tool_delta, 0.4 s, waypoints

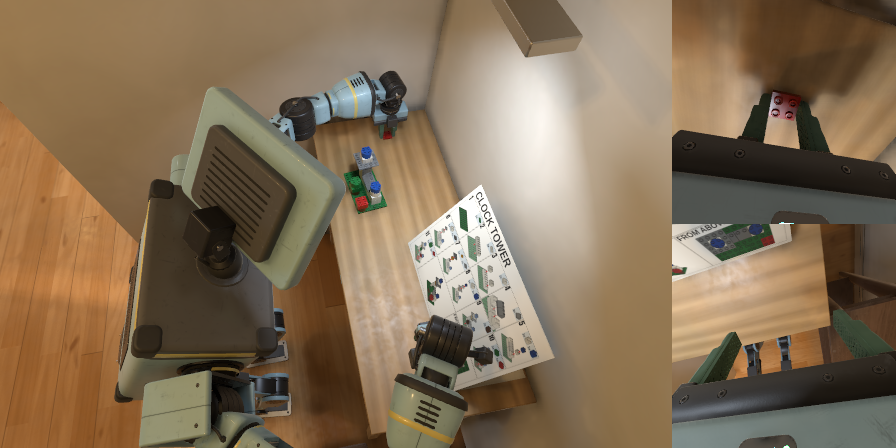R 164 912 176, 0 100 0, 13 0 -99, 110. L 147 1103 988, 1 100 1, 98 -1 19, 31. Base. Camera 1116, -2 87 50, 100 3 0

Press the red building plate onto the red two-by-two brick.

R500500500 L497500484500500503469 B500500500
